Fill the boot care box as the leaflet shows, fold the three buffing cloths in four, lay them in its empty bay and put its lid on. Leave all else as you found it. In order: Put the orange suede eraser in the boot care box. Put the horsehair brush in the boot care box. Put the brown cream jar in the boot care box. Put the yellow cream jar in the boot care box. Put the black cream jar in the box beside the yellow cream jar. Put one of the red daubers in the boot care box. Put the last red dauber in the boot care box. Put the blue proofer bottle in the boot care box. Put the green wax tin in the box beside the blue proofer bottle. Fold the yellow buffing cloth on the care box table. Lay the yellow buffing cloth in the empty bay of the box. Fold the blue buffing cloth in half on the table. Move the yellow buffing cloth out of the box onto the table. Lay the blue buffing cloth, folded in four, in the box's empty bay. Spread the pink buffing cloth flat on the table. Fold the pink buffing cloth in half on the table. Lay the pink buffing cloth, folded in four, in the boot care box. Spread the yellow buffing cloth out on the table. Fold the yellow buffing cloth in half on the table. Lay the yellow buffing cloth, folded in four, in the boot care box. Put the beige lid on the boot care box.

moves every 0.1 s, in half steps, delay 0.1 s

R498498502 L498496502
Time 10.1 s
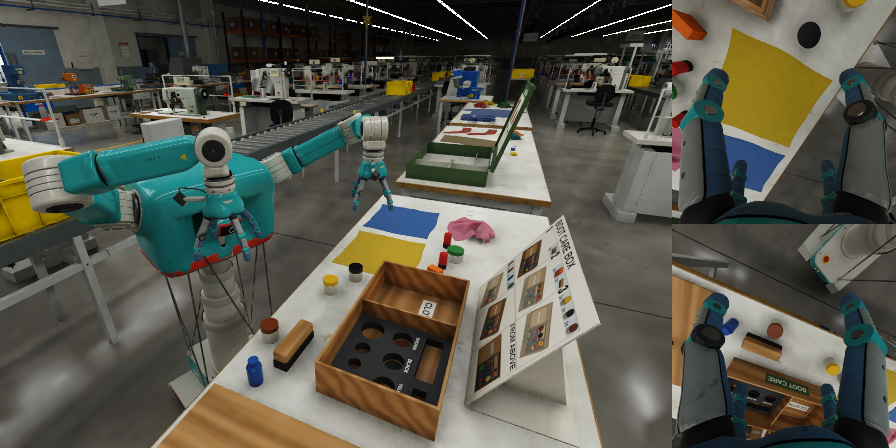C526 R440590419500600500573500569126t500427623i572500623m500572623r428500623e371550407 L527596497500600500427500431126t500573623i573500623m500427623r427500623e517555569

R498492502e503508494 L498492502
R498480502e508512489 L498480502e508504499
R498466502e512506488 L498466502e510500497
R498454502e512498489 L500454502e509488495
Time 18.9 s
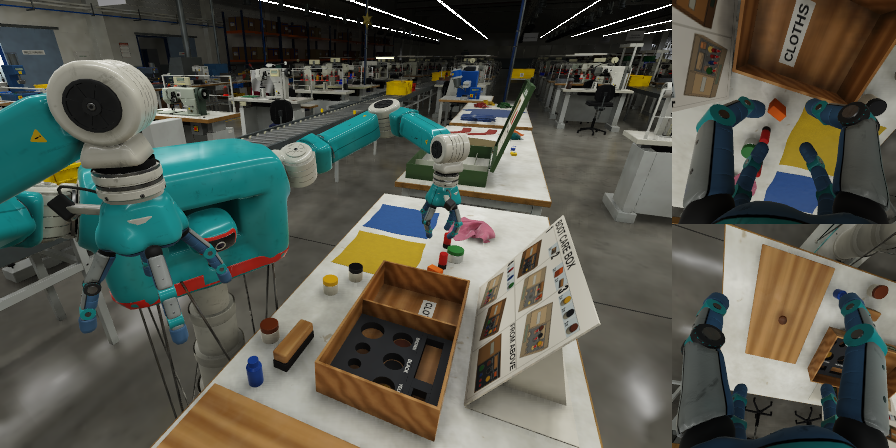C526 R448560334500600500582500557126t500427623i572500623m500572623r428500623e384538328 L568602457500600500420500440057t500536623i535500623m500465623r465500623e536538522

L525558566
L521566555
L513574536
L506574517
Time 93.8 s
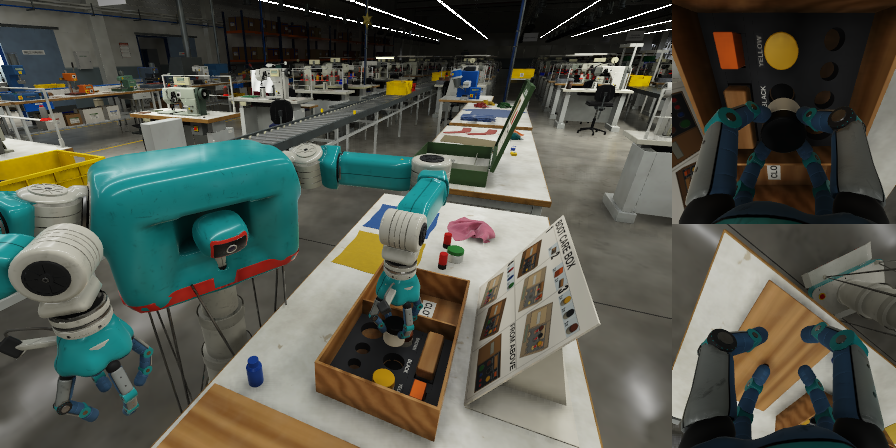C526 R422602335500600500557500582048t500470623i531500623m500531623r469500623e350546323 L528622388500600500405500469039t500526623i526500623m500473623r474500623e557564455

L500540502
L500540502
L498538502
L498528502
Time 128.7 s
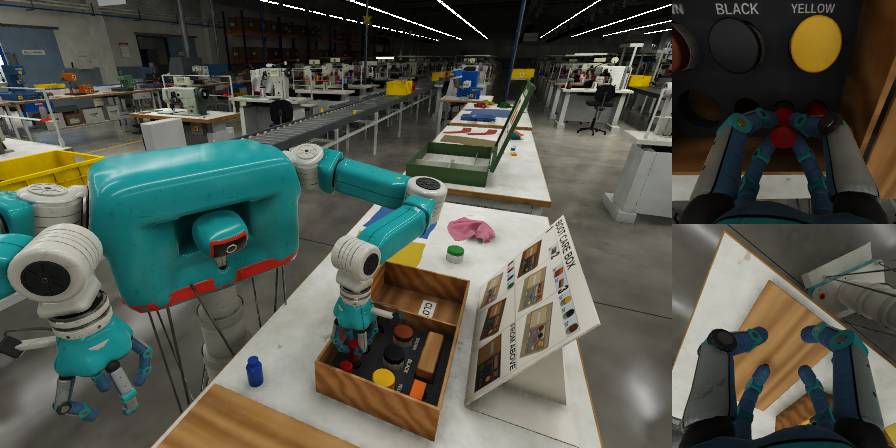C526 R422602335500600500557500582048t500470623i531500623m500531623r469500623e351546323 L507633387500600500531500405020t500516623i517500623m500482623r483500623e552575445

L498502502
L498506502
L500508502
L500508502
L500508502
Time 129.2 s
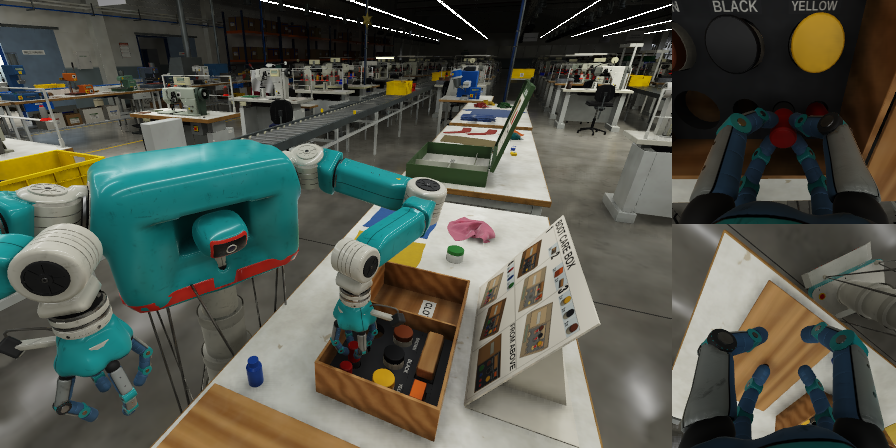C526 R422602335500600500557500582048t500470623i531500623m500531623r469500623e351546323 L507635387500600500531500405020t500516623i517500623m500482623r483500623e552576445

L500508500
L498508500
L498508502
hold
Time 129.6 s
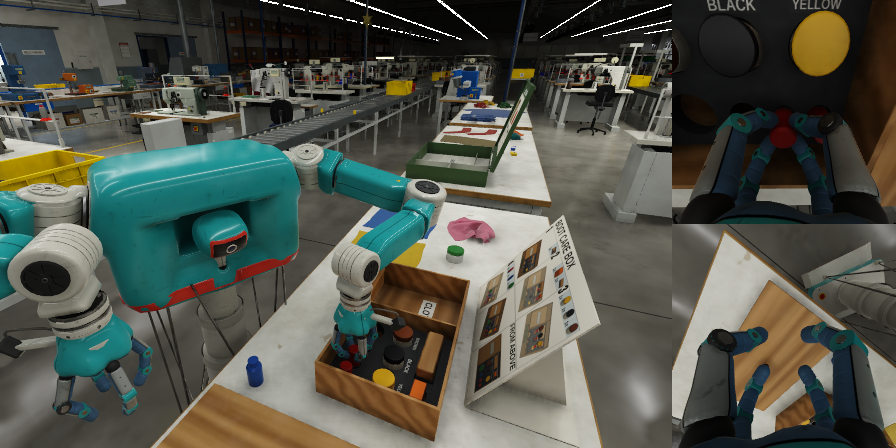C526 R422602335500600500557500582048t500470623i531500623m500531623r469500623e351546323 L507637387500600500531500405020t500516623i517500623m500482623r483500623e551577445

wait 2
Lt500494497i491500496m500508496r509500496
L500498502t500501500i499500500m500501500r501500500
Lt500502500i501500500m500499500r499500500
Lt500503500i503500500m500497500r497500500
Lt500503500i503500500m500496500r496500500
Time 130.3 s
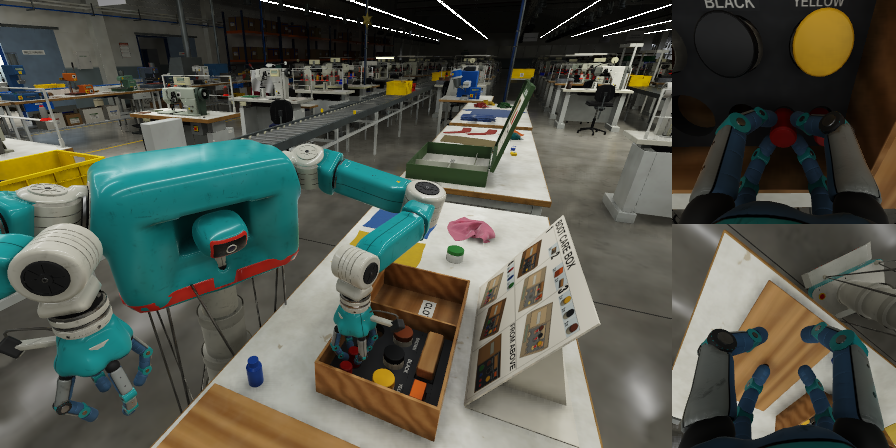C526 R422602335500600500557500582048t500470623i531500623m500531623r469500623e351546323 L507638387500600500531500405025t500519623i519500624m500480623r481500623e551577445

Lt500503500i503500500
Lt500503500i503500500m500499500
hold
Lm500499500
L498498500m500499500
hold
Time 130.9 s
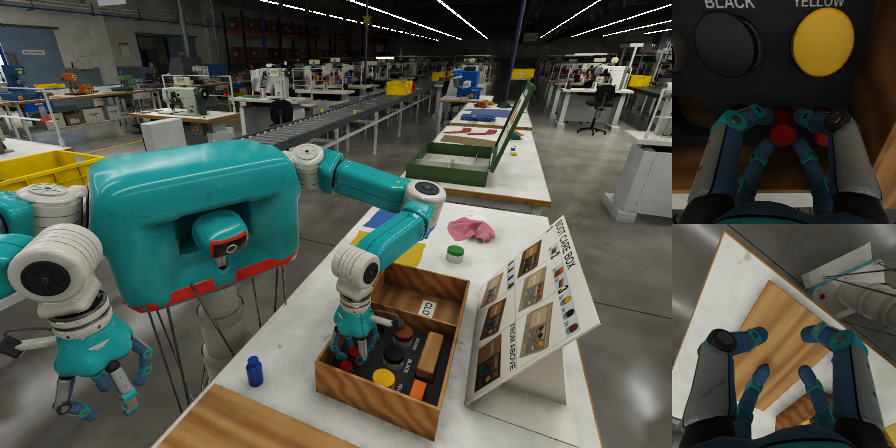C526 R422602335500600500557500582048t500470623i531500623m500531623r469500623e351546323 L507638387500600500531500405031t500522623i522500623m500478623r478500624e551577445

L500490502
L500480502
L500472502
L498470502t500504500i504500500m500497500r496500500
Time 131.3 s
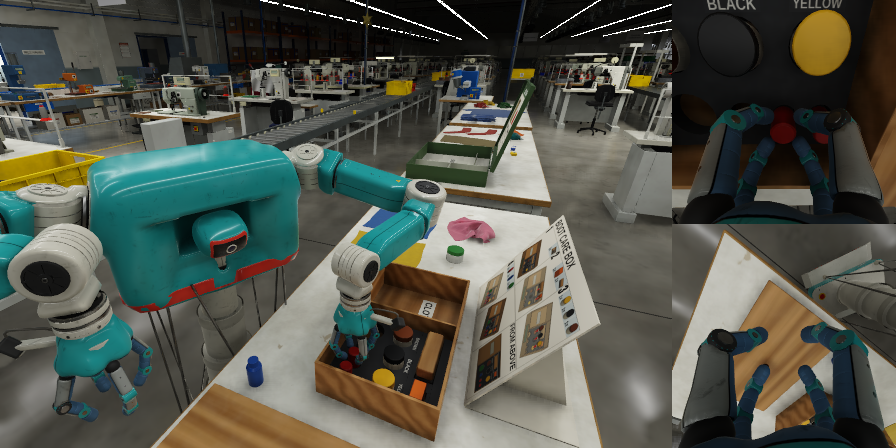C526 R422602335500600500557500582048t500470623i531500623m500531623r469500623e351546323 L507636387500600500531500405032t500522623i523500623m500477623r478500624e552576445

L500466500t500509500i509500500m500491500r490500500
L500462500
L500452502m500494500
L496440501
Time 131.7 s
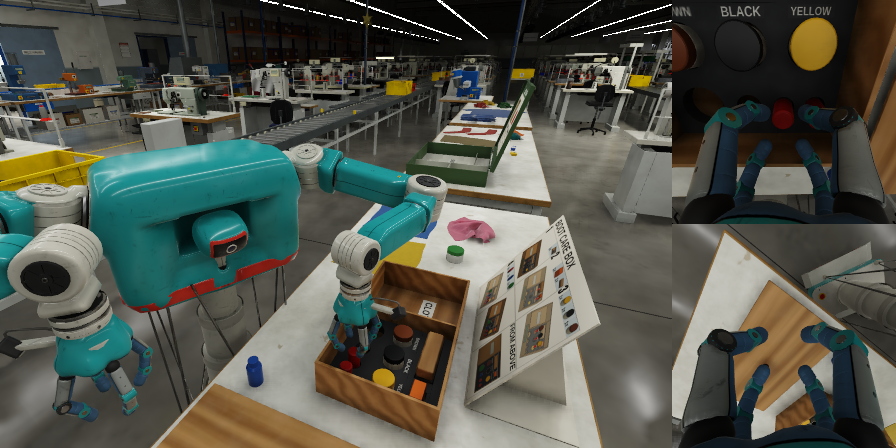C526 R422602335500600500557500582048t500470623i531500623m500531623r469500623e351546323 L507629387500600500531500405045t500529623i529500623m500471623r471500624e552573445

L482432500500504500500t500501500
L468434498500510500500
L450454495500520500500
L436476495500530500500
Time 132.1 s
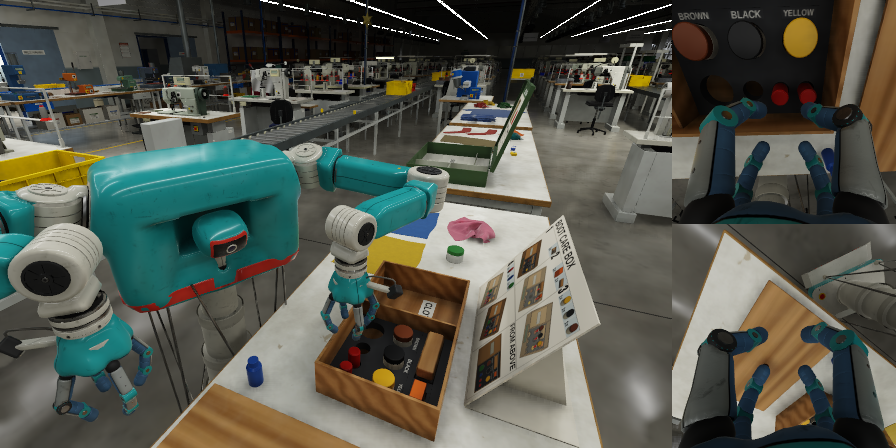C526 R422602335500600500557500582048t500470623i531500623m500531623r469500623e351546323 L503615387500600499525499403050t500532623i532500623m500469623r468500624e550565440

L428492494500534500500
L424496494500534500500
L422498493500534500500
L420498493500534500500
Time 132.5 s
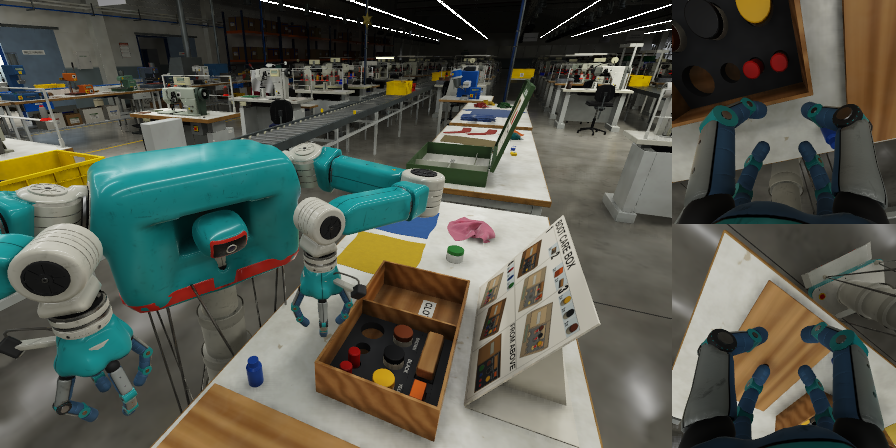C526 R422602335500600500557500582048t500470623i531500623m500531623r469500623e351546323 L487614385500600500500500400050t500532623i532500623m500469623r468500624e543565429

L420498493500534500500
L420498493500532500500
L422498493500532500500
L426500494500532500500
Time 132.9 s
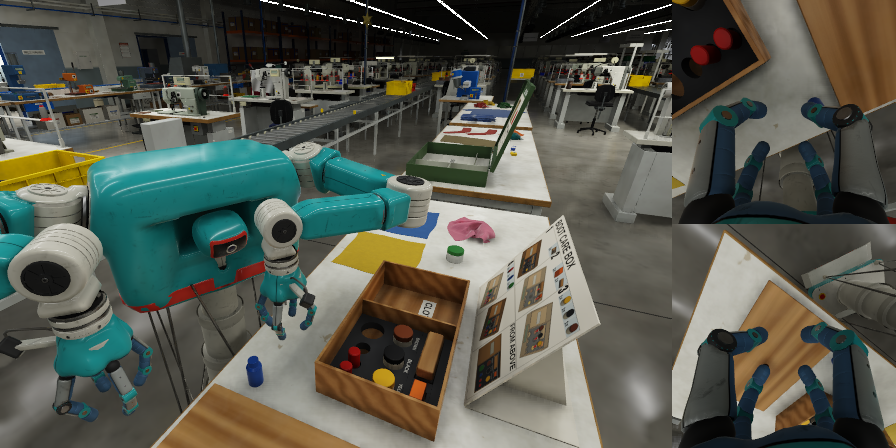C526 R422602335500600500557500582048t500470623i531500623m500531623r469500623e351546323 L470614384500600500476500403050t500532623i532500623m500469623r468500624e532565417

L440506496500530500500
L456512498500524500500
L468520500500516500500
L476528499
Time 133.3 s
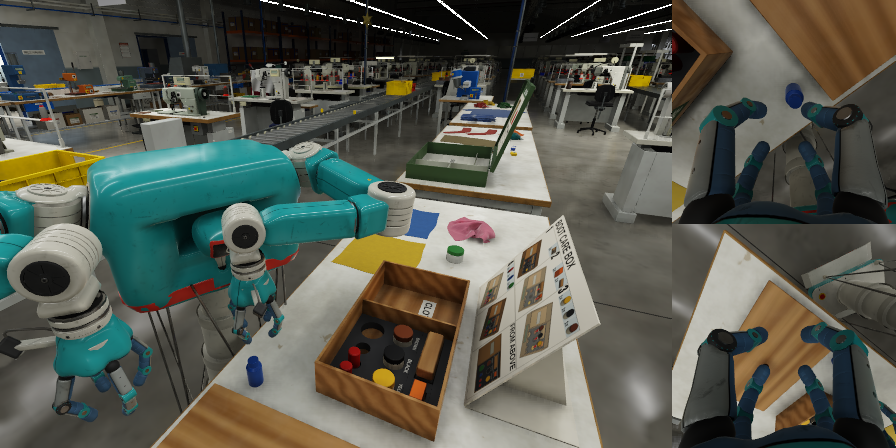C526 R422602335500600500557500582048t500470623i531500623m500531623r469500623e351546323 L458616383500600500456500410050t500532623i532500623m500469623r468500624e524567411

L486536500
L494540501
L498542502
L498540500
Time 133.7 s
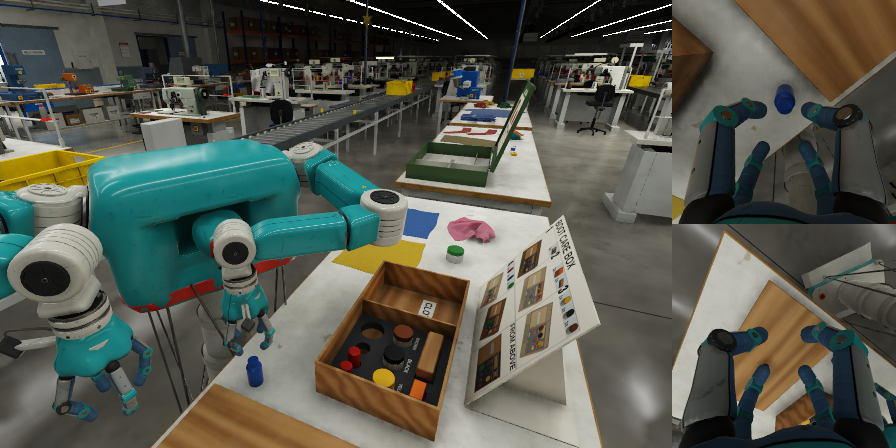C526 R422602335500600500557500582048t500470623i531500623m500531623r469500623e351546323 L455625383500600500455500411050t500532623i532500623m500469623r468500624e522572411

L500532500
L500520502
L500508502
hold
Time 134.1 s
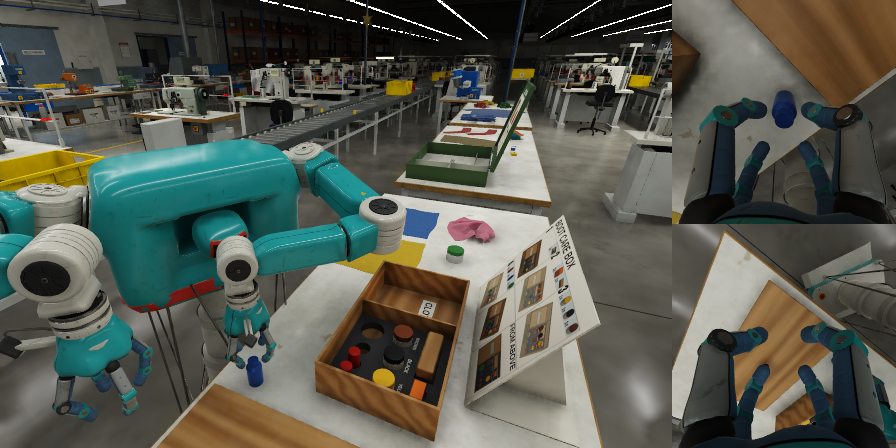C526 R422602335500600500557500582048t500470623i531500623m500531623r469500623e351546323 L455631382500600500455500411050t500532623i532500623m500468623r468500624e522575411

hold
hold
L497506504t500499500i499500500m500501500r501500500
L497516504500502500500t500497500i497500500m500503500r503500500
L497522504t500496499i494500498m500505499r507500498
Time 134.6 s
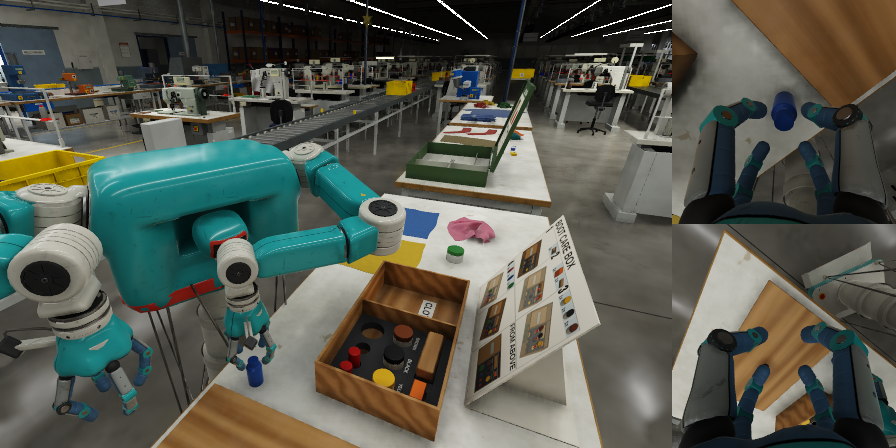C526 R422602335500600500557500582048t500470623i531500623m500531623r469500623e351546323 L455632383500600500455500411049t500531623i531500623m500469623r468500624e522575411

L500526502t500498500i498500500m500502500r503500500
L500526502r501500500
L500522502
L500518502
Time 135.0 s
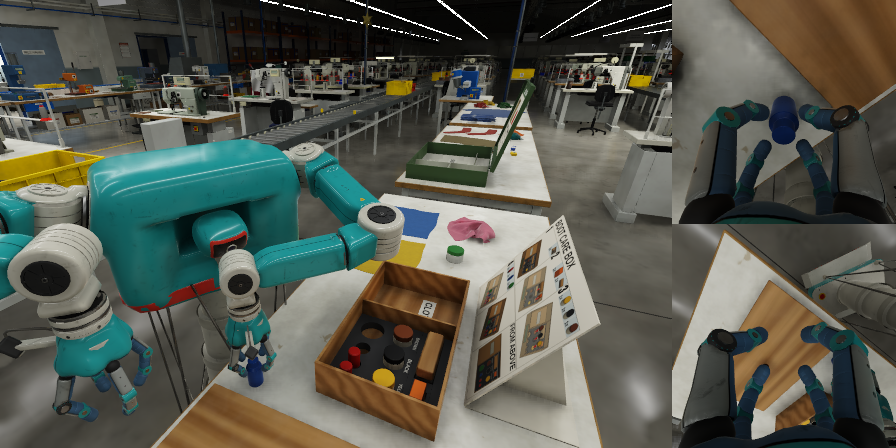C526 R422602335500600500557500582048t500470623i531500623m500531623r469500623e351546323 L455639383500600500454500411044t500529623i529500623m500471623r472500623e521579412

L500516500
hold
hold
hold
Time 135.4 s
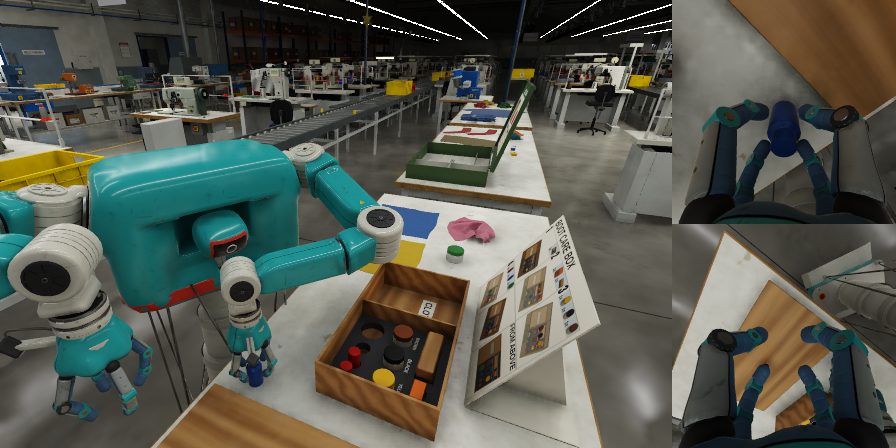C526 R422602335500600500557500582048t500470623i531500623m500531623r469500623e351546323 L455641383500600500455500411044t500529623i529500623m500471623r472500623e521581412

Lt500495500i494500500m500505500r505500500
hold
L498498502t500495500i494500500r505500500
Lt500495500i494500500m500505500r505500500
Lt500495500i494500500m500505500r505500500
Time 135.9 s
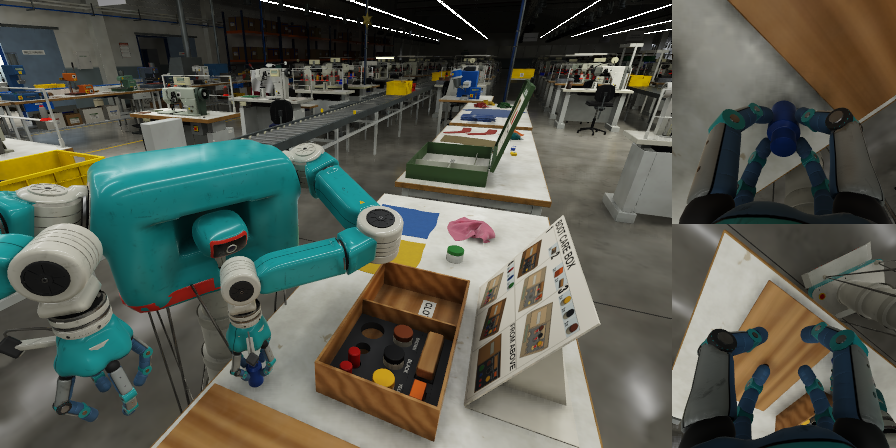C526 R422602335500600500557500582048t500470623i531500623m500531623r469500623e351546323 L455641383500600500455500411033t500523623i523500624m500476623r477500623e521581412

Lt500495500i494500500m500505500r505500500
Lt500499500i499500499m500505500r501500500
Lt500496498i494500497m500505498r506500497
Lt500492496i487500494m500511495r512500494
Lt500487494i481500491m500516492r518500491
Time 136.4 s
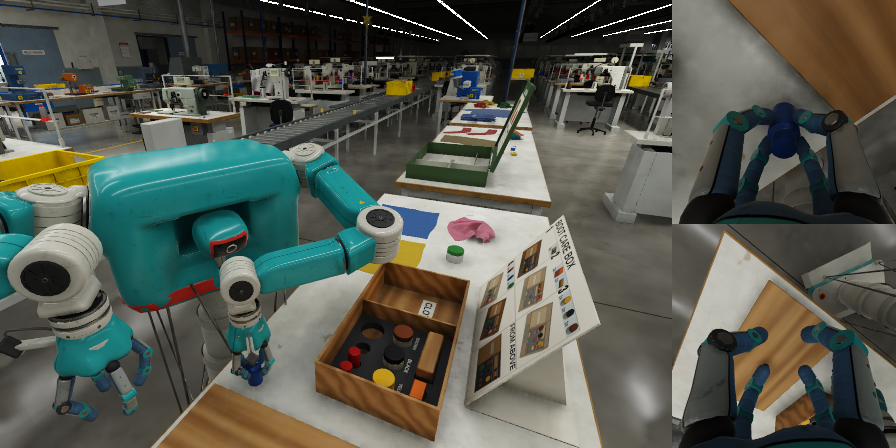C526 R422602335500600500557500582048t500470623i531500623m500531623r469500623e351546323 L455641383500600500455500411028t500521623i521500623m500479623r479500623e521581412

Lm500516492
hold
hold
hold
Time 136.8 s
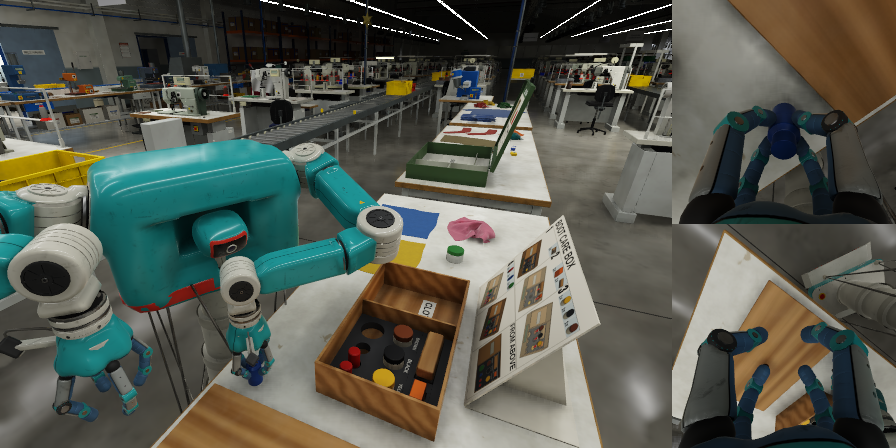C526 R422602335500600500557500582048t500470623i531500623m500531623r469500623e351546323 L455641383500600500455500411026t500520623i520500623m500480623r480500623e521581412

L500488500
L500478500
L500464502
L500450502
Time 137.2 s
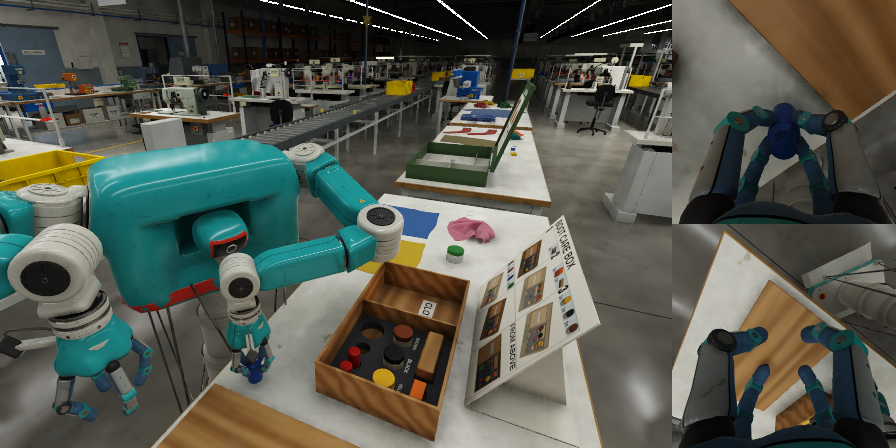C526 R422602335500600500557500582048t500470623i531500623m500531623r469500623e351546323 L455637383500600500454500411026t500520623i520500623m500480623r480500623e521578412

L500434502
L500422502
L502416502500500502500
L510414503500498502500
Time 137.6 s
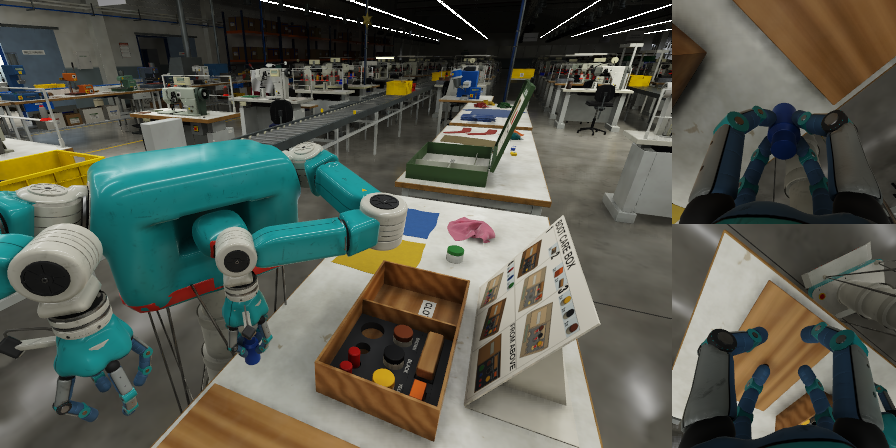C526 R422602335500600500557500582048t500470623i531500623m500531623r469500623e351546323 L455622383500600500455500411026t500520623i520500623m500480623r480500623e523570411

L529428510500490500500
L546448515500480500500
L562472519500474500500
L574490520500470500500
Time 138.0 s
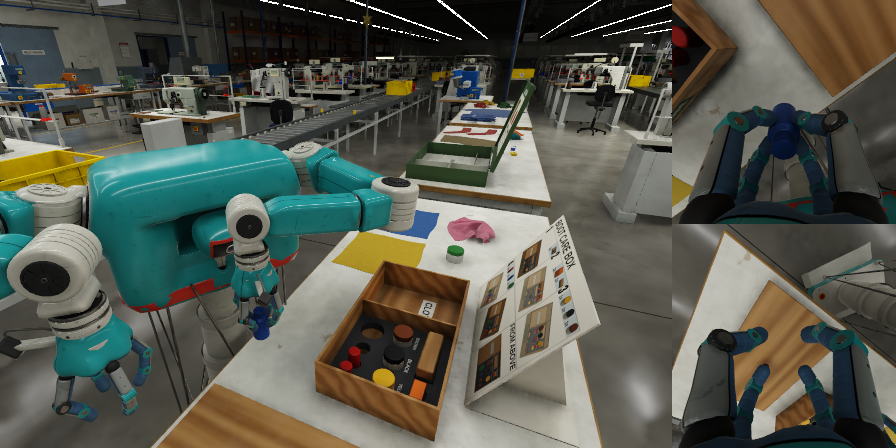C526 R422602335500600500557500582048t500470623i531500623m500531623r469500623e351546323 L465610385499600500466499406026t500520623i520500623m500480623r480500623e531563416

L580498523500468500500
L582498523500468500500
L582500523500468500500
L582500523500466500500
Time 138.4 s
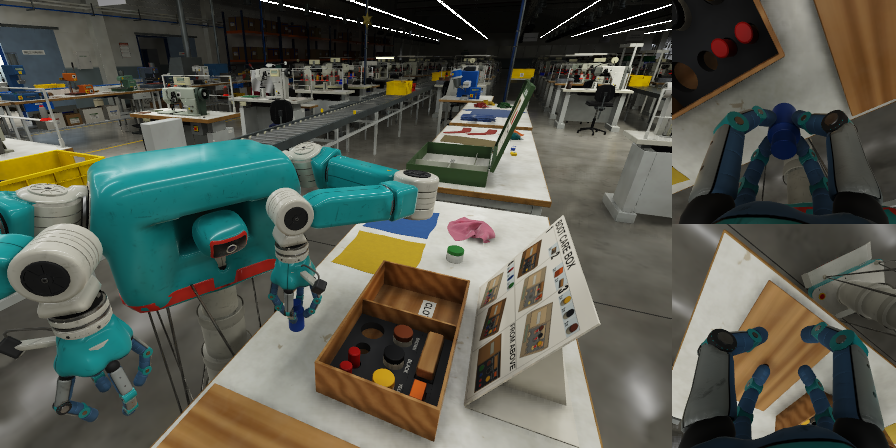C526 R422602335500600500557500582048t500470623i531500623m500531623r469500623e351546323 L480611389499600499487499401026t500520623i520500623m500480623r480500623e541564426

L582500523502466498500i483501492r516501493
L580500523502468498500
L578500523500470500500
L572502522500470500500
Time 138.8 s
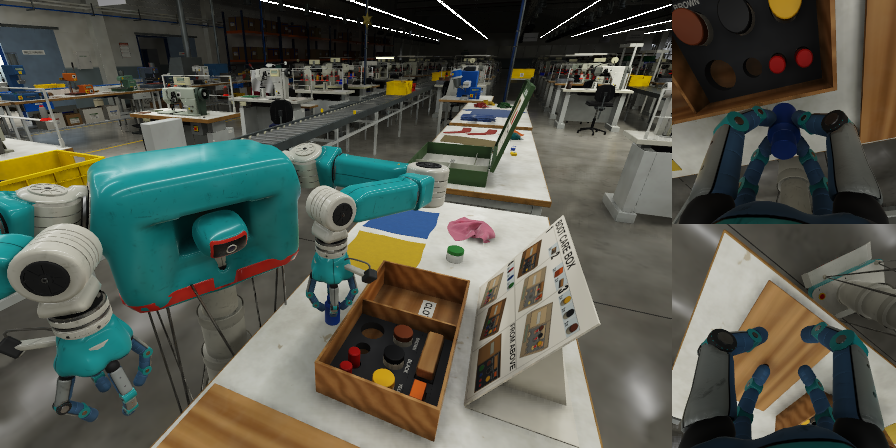C526 R422602335500600500557500582048t500470623i531500623m500531623r469500623e351546323 L500611395499600500514500401026t500520623i520500623m500480623r480500623e553563445

L556508518500472500500
L541516512500478498500
L529526508500488498500
L521532507
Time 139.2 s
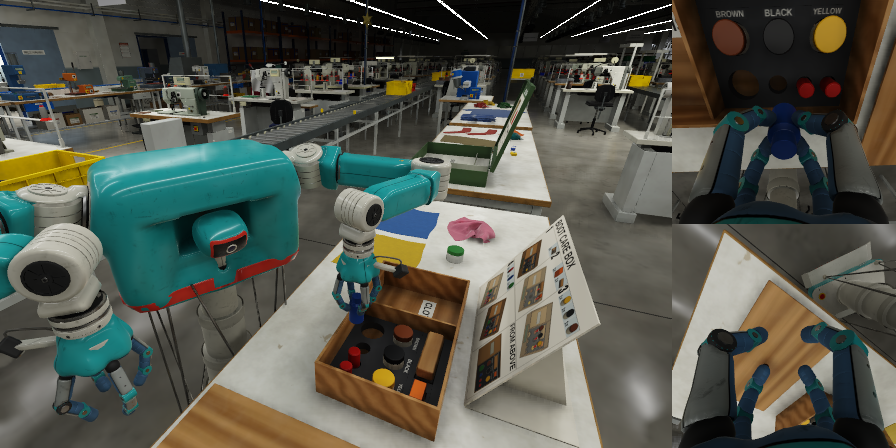C526 R422602335500600500557500582048t500470623i531500623m500531623r469500623e351546323 L510614397500600500530500405026t500520623i520500623m500480623r480500623e556564452

L513536506
L508538503
L502540500
L500540500
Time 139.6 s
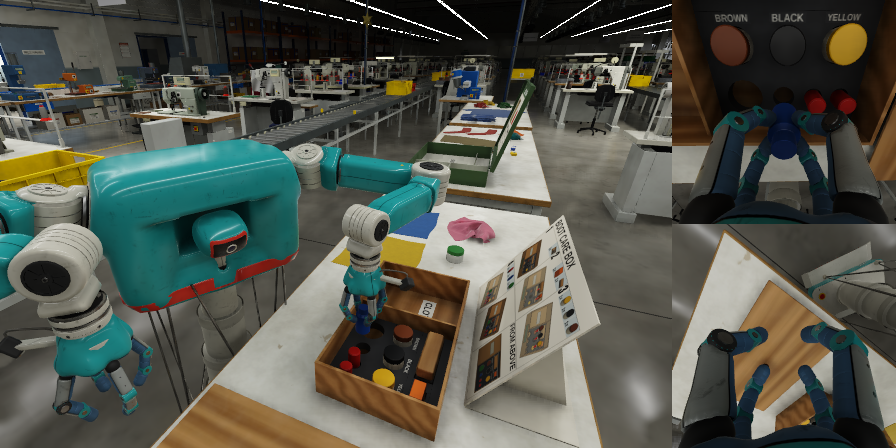C526 R422602335500600500557500582048t500470623i531500623m500531623r469500623e351546323 L513624398500600500530500405026t500520623i520500623m500480623r480500623e557569456

L498540502
L498538502
L500528502
L500518502
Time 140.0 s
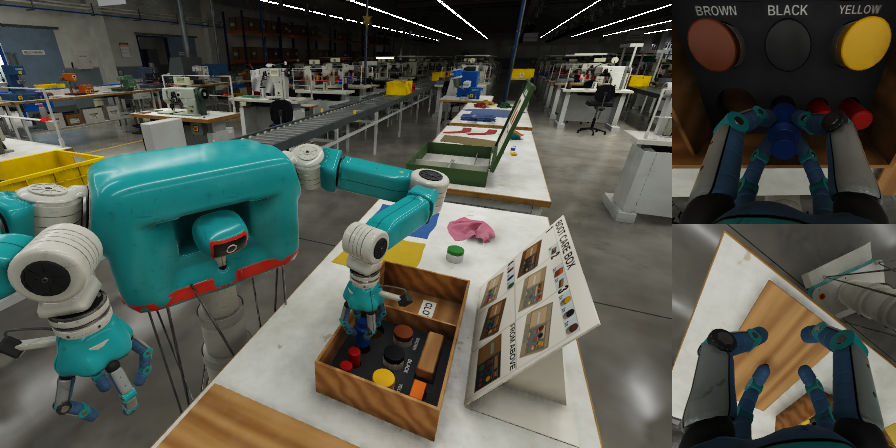C526 R422602335500600500557500582048t500470623i531500623m500531623r469500623e351546323 L513632398500600500530500405026t500520623i520500623m500480623r480500623e556574456

L498508502
hold
hold
L500500502i483501492r516501493
L500502502i483501492r516501493
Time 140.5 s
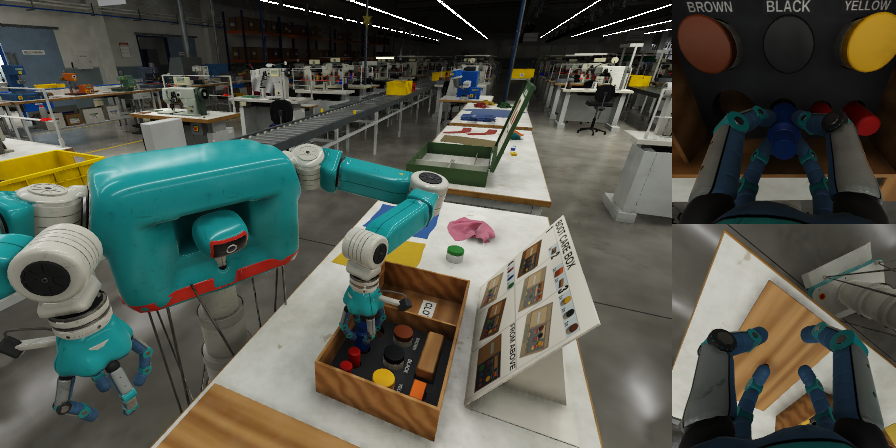C526 R422602335500600500557500582048t500470623i531500623m500531623r469500623e351546323 L512634398500600500530500405026t500520623i520500623m500480623r480500623e556575456

L500502502i483501492r516501493
L500502502i483501492r516501493
Li483501492r516501493
Li483501492r516501493
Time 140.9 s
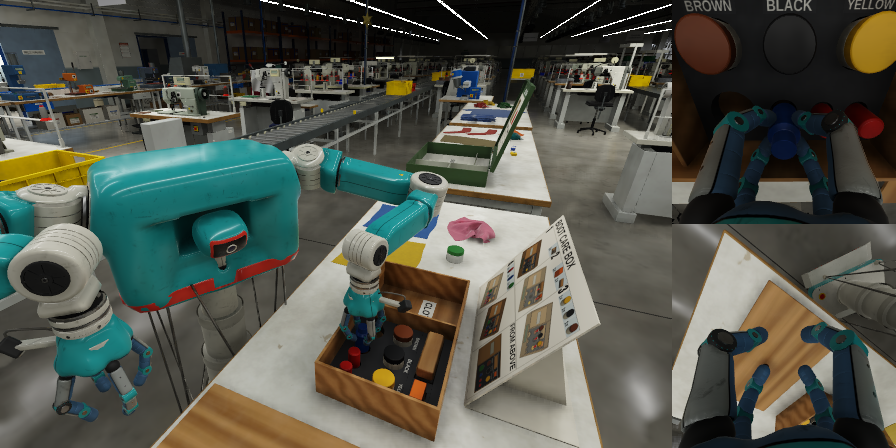C526 R422602335500600500557500582048t500470623i531500623m500531623r469500623e351546323 L512635398500600500530500405026t500520623i520500623m500480623r480500623e556576456

L498496502i483501492r516501493
Li483501492r516501493
Li483502492r516502493
L500500502i483502492r516502493
L500504502i483502492r516502493
L500506502t500488494i483502492r516502493
L498508502i483502492r516502493
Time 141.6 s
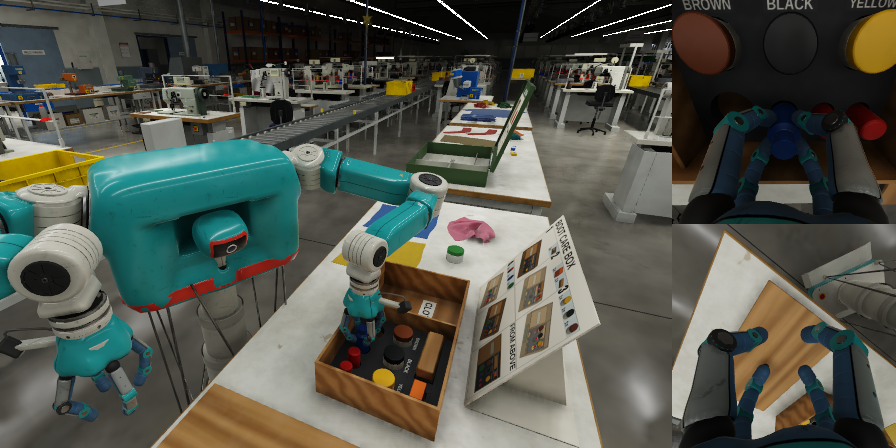C526 R422602335500600500557500582048t500470623i531500623m500531623r469500623e351546323 L512636398500600500530500405026t500520623i520500623m500480623r480500623e556576456

L498508502i483502492r516502493
L500508502i483502492r516502493
L500508502i483502492r516502493
L498506502i483502492r516502493
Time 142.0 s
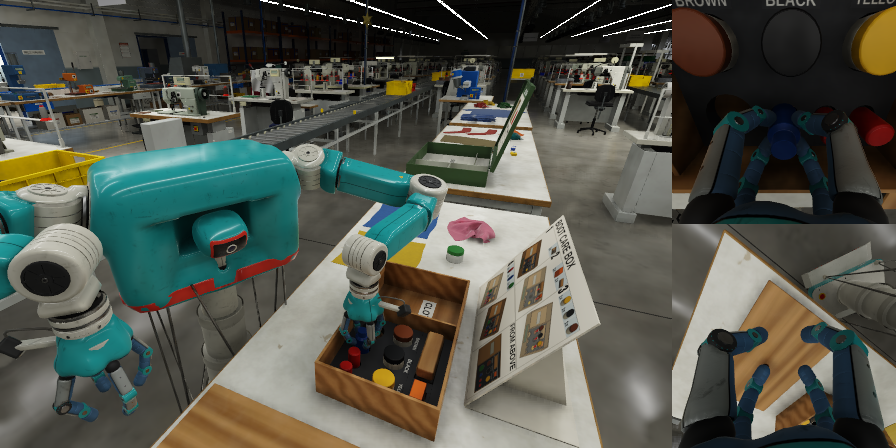C526 R422602335500600500557500582048t500470623i531500623m500531623r469500623e351546323 L512639398500600500530500405026t500519623i520500623m500480623r480500623e556577456

L498502502i483502492r516502493
Li483502492r516502493
Li483502492r516502493
Li483502492r516502493
Lt500491496i487501494m500512494r512501495
L498498500t500497499i495500499m500504499r504500499
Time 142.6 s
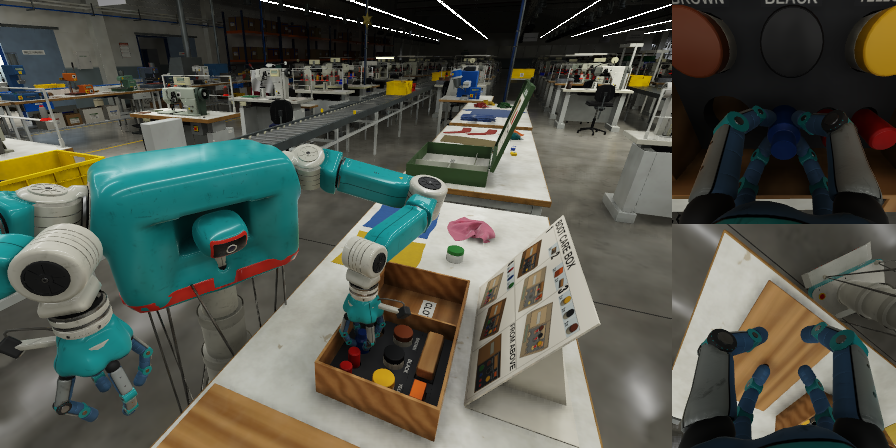C526 R422602335500600500557500582048t500470623i531500623m500531623r469500623e351546323 L512639398500600500530500405026t500519623i520500623m500480623r480500623e556578456

L500500500t500501500i501500500m500499500r499500500
Lt500502500i502500500m500498500r498500500
L500498502t500503500i503500500m500497500r497500500
Lt500503500i503500500m500497500r497500500
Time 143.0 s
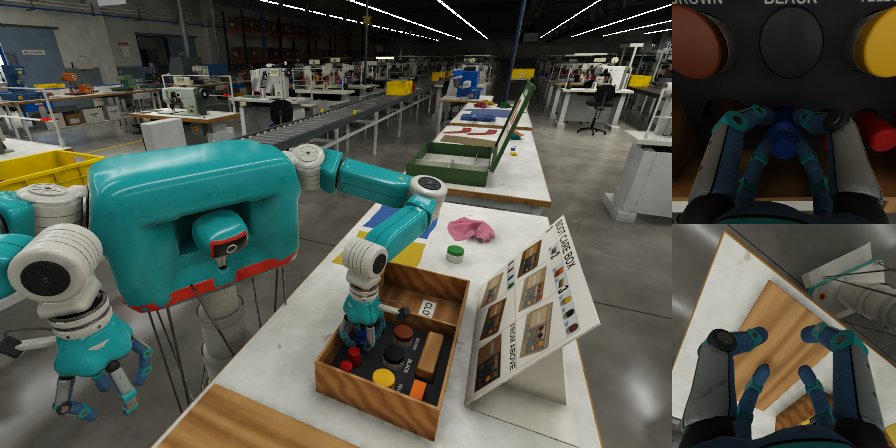C526 R422602335500600500557500582048t500470623i531500623m500531623r469500623e351546323 L512640398500600500530500405031t500522623i522500624m500478623r478500623e556578456

hold
Lt500502500i503500500m500498500r498500500
hold
Lm500499500
Lr499500500
L498496502
L498488502
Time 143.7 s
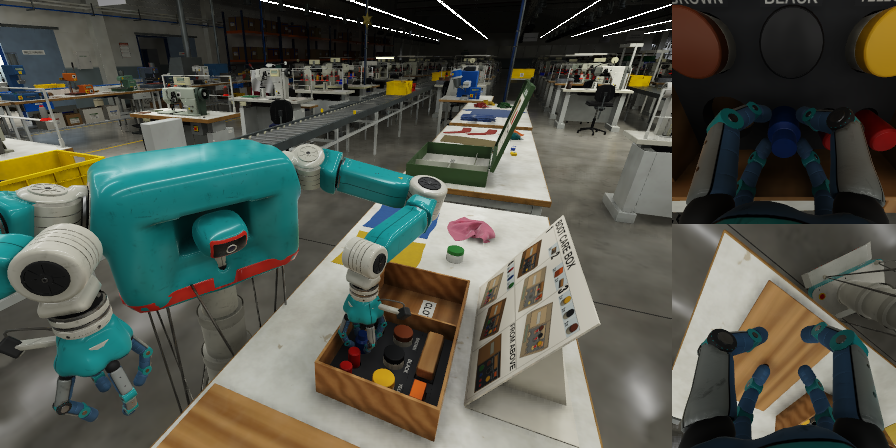C526 R422602335500600500557500582048t500470623i531500623m500531623r469500623e351546323 L512639398500600500530500405037t500525623i526500624m500475623r475500623e556578456

L500480502
L500474500
L500472500t500504500i503500500m500496500r497500500
L500468502t500512500i512500500m500488500r488500500
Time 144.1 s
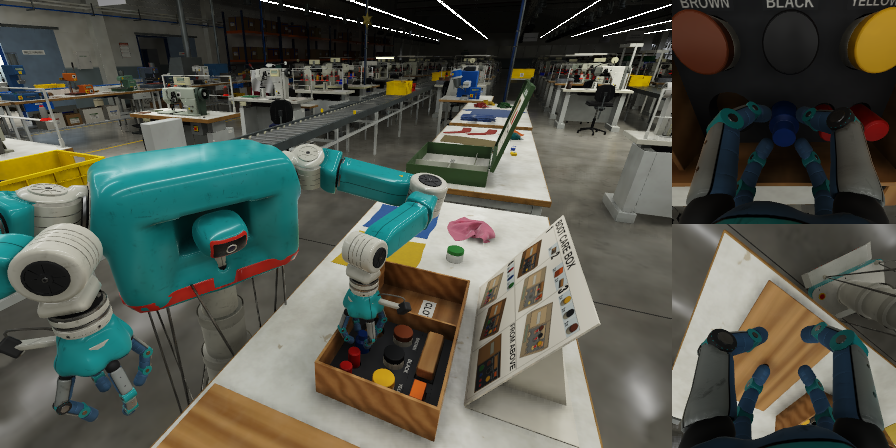C526 R422602335500600500557500582048t500470623i531500623m500531623r469500623e351546323 L512636398500600500530500405037t500525623i526500624m500475623r474500623e556576456

L500464502t500518500i517500500m500482500r482500500
L498454502
L500442502i509500499e504462499
L505428507
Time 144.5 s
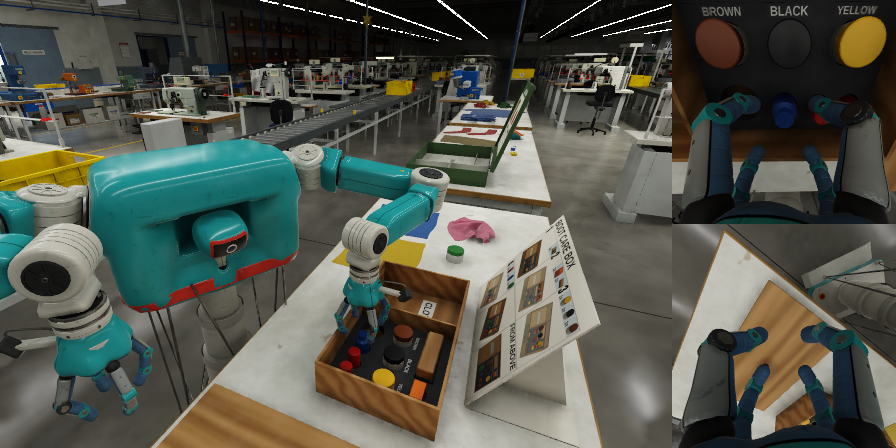C526 R422602335500600500557500582048t500470623i531500623m500531623r469500623e351546323 L512627398500600500530500405070t500542623i541500624m500459623r459500624e556572456

L512424516
L527438538500502500500
L544460559500506502500
L555480570500510500500
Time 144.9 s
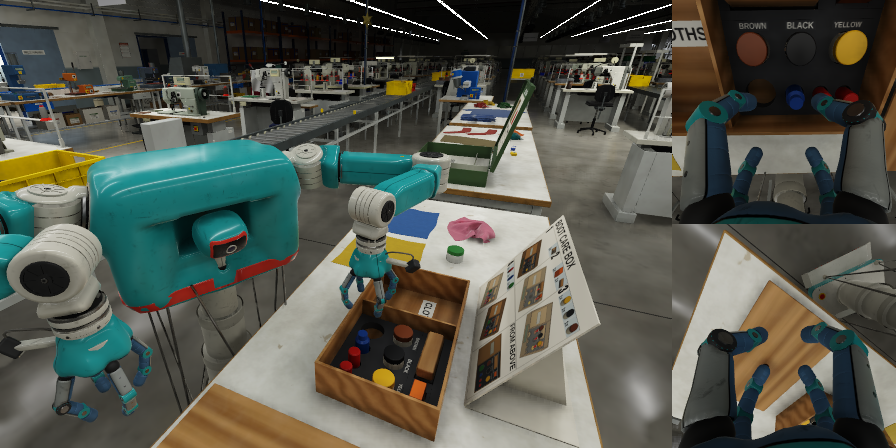C526 R422602335500600500557500582048t500470623i531500623m500531623r469500623e351546323 L517614404500600500529500404074t500544623i543500623m500457623r456500623e558563461

L559492573500510500500
L557498572500508500500
L559500573500508500500
L559498573500508500500
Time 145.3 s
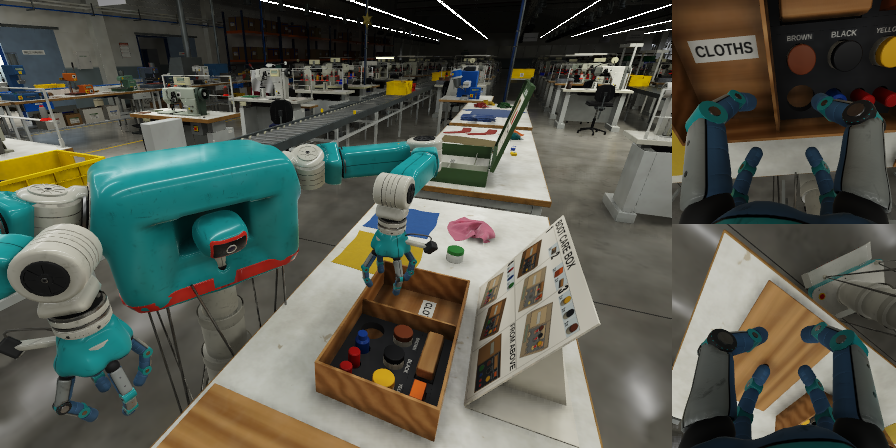C526 R422602335500600500557500582048t500470623i531500623m500531623r469500623e351546323 L532612421499600499522499402074t500544623i543500623m500457623r456500623e559556489

L559498573502508500500
L559498573502510500500
L559498573500510500500
L557498572500508500500
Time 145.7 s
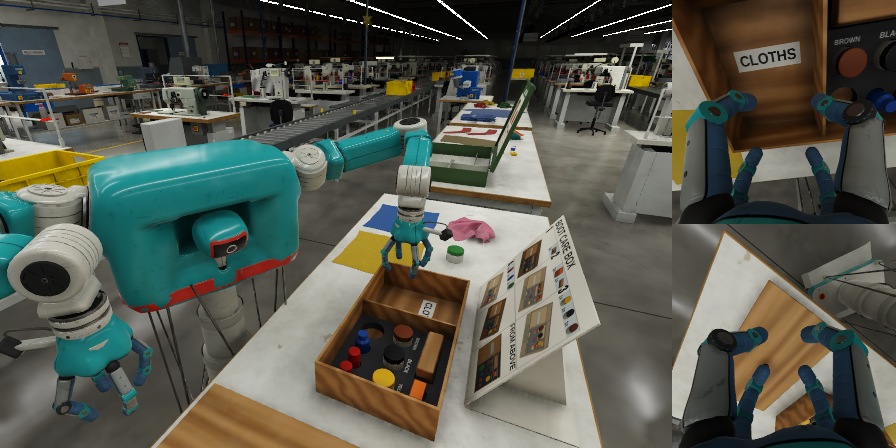C526 R422602335500600500557500582048t500470623i531500623m500531623r469500623e351546323 L543613434499600499516500401074t500544623i543500623m500457623r456500623e554549504

L557498572500508498500
L559498573500508498500
L559496573500510500500
L557498572500510500500
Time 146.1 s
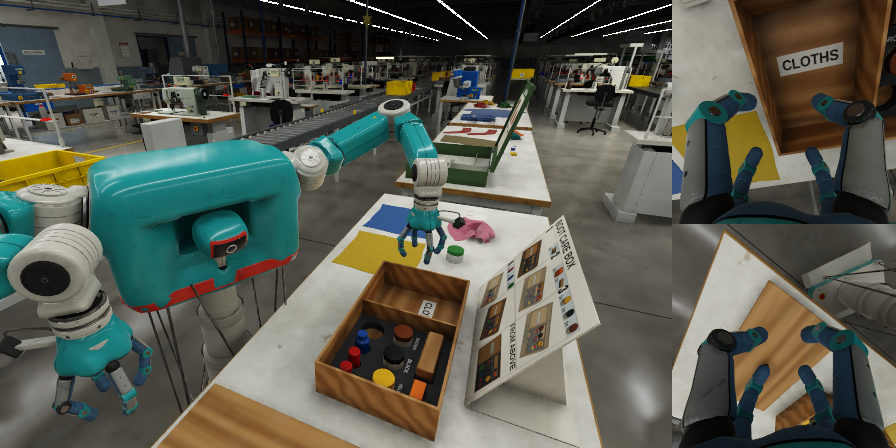C526 R422602335500600500557500582048t500470623i531500623m500531623r469500623e351546323 L557613452500600499509499400074t500544623i543500623m500457623r456500623e542537520

L558498575500508500500
L559498573502508500500
L559498573500510500500
L559498573500510500500e479490517
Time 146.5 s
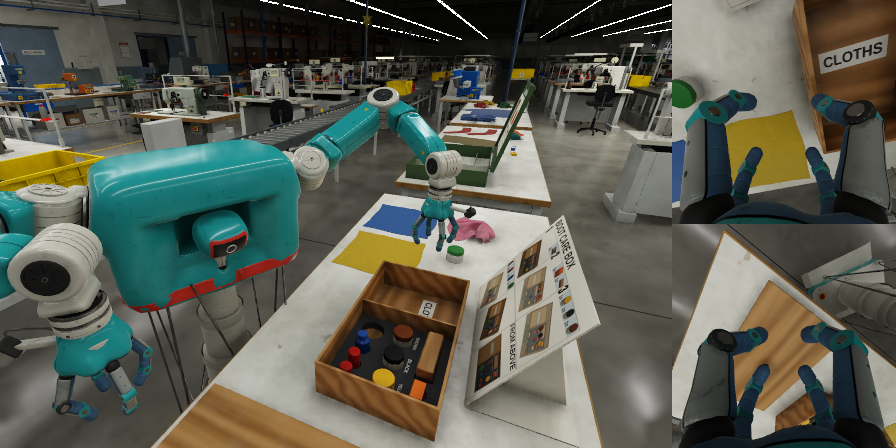C526 R422602335500600500557500582048t500470623i531500623m500531623r469500623e351546323 L571613468499600499503499400074t500544623i543500623m500456623r456500623e535531525

L559498573500508498500
L557498572500508500500
L557498572502510500500
L559498571502510500500
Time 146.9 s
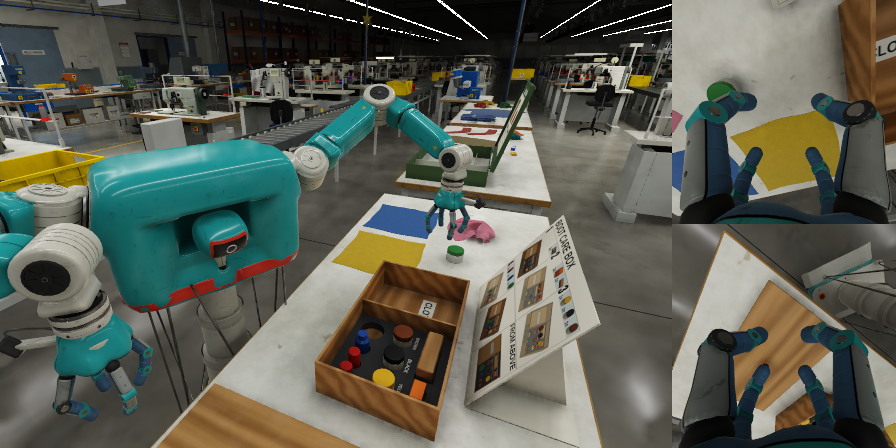C526 R422602335500600500557500582048t500470623i531500623m500531623r469500623e351546323 L584613483499600499496499400074t500544623i543500623m500456623r456500623e533530527

L557498570500508500500
L550502563500508500500
L543508556500508498500
L533520541500506498500
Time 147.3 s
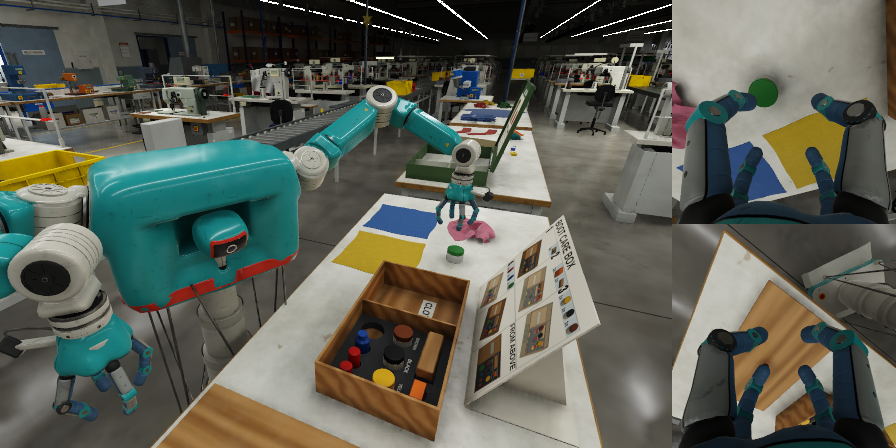C526 R422602335500600500557500582048t500470623i531500623m500531623r469500623e351546323 L595614497499600499490499400074t500544623i543500623m500456623r456500623e535532526

L522528527
L514536518500502500500
L507540509
L501542504
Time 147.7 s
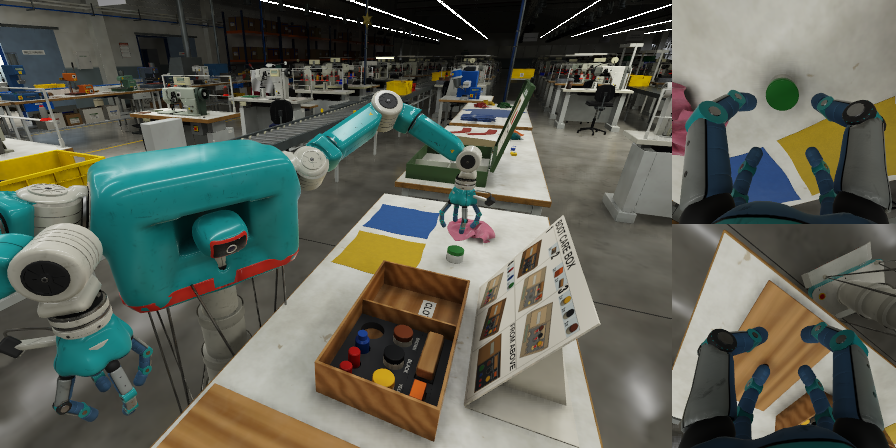C526 R422602335500600500557500582048t500470623i531500623m500531623r469500623e351546323 L599621501500600499488499401074t500544623i543500623m500456623r456500623e537534525

L500540502
L500540500
L500538500
L498530500
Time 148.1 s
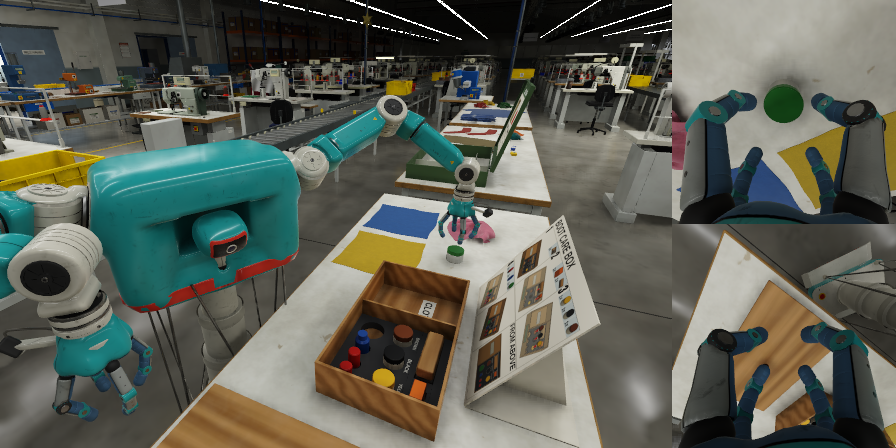C526 R422602335500600500557500582048t500470623i531500623m500531623r469500623e351546323 L599630501500600499488499401074t500544623i543500623m500456623r456500623e540538523

L498520500
L498510500
hold
L500498502
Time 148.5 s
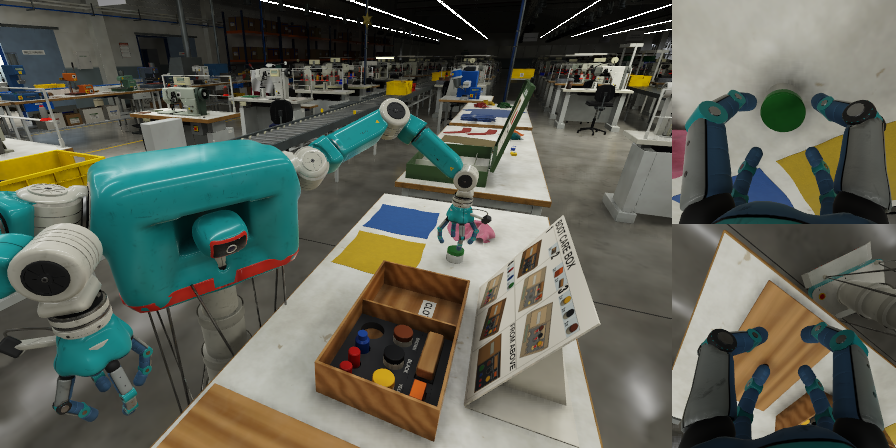C526 R422602335500600500557500582048t500470623i531500623m500531623r469500623e351546323 L599634501500600499488499401074t500544623i543500623m500456623r456500623e542540522

hold
Lt500499500i499500500m500501500r501500500
L500502500
L502510498t500496500i496500500m500504500r504500500
L502518498502500500500i495500499m500505499r505500499
L502522498i497500500m500503500r503500500
